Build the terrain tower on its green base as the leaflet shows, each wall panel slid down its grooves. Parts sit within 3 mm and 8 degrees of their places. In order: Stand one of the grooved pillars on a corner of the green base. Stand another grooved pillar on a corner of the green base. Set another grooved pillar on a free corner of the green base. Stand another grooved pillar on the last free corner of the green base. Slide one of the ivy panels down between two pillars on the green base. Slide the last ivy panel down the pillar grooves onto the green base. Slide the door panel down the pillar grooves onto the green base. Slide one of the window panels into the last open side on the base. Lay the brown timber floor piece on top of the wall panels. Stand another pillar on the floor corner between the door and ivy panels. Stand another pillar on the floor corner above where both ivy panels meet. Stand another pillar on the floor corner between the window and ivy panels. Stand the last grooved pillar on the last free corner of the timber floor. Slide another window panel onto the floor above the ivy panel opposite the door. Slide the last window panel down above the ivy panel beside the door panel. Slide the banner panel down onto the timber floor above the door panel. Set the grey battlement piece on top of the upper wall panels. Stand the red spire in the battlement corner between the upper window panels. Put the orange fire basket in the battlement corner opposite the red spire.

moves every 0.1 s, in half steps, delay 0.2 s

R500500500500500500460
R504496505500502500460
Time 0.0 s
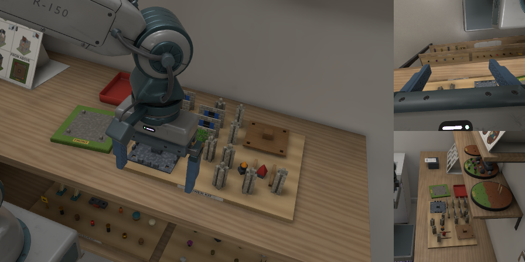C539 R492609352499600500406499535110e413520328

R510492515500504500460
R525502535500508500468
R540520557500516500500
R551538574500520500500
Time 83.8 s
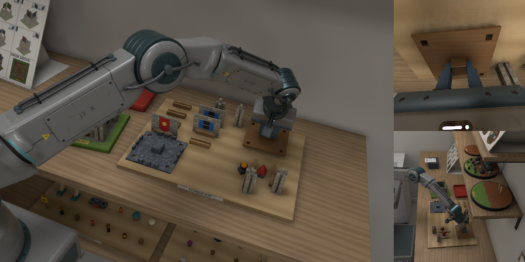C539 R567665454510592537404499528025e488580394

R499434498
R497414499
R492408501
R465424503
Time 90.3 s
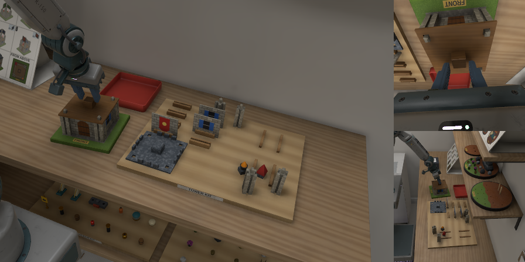C539 R439641455507593537402500519035e416525373

R595484512496502501500
R602498513496502500500
R607506514496502500500
R607508514494502500500
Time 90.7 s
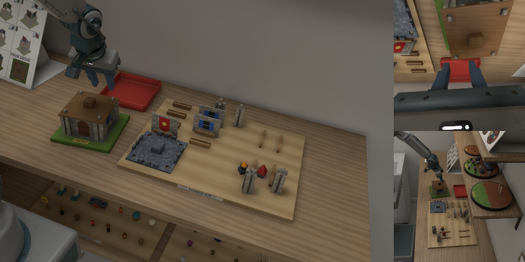C539 R454636457506593535402499520035e422526376

R608508513494502502500
R607508514496502501500e544530547
R607508514496502500500
R605508514496502500500
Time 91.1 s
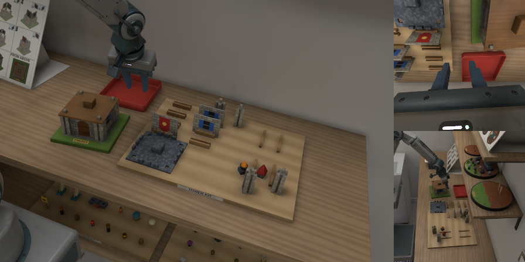C539 R476638460506595531402499522035e431531385

R607506514496502500500
R606506512496502501500
R604506513496502501500
R605508514496502500500
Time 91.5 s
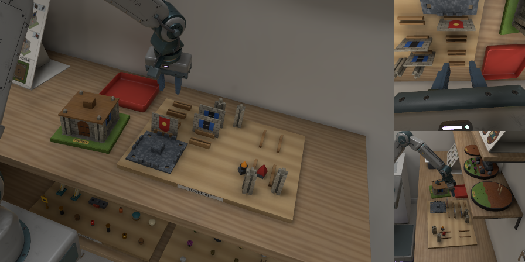C539 R499639463505596528403499523035e443540394

R607508514496502500500
R607508514496502500500
R607508514496502501500
R602512513496502501500
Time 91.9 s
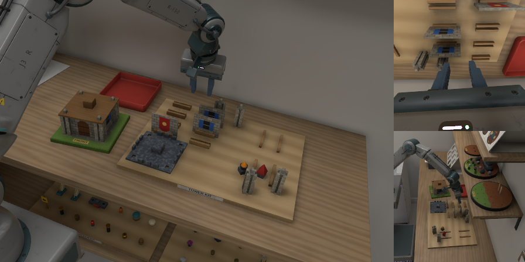C539 R521641465505597524403499524035e456552400

R596522514496502500500
R580534511
R550538508498500501500
R521532505500500500500
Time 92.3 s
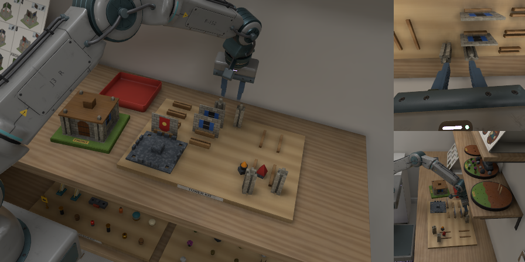C539 R543646468504598521403499525035e471570404

R505516502
hold
hold
hold
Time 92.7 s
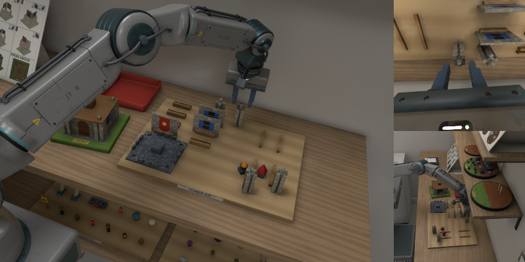C539 R546650469504598521403498525035e474575405

R498514501
R498528501
R500536500
R500534500500502500500
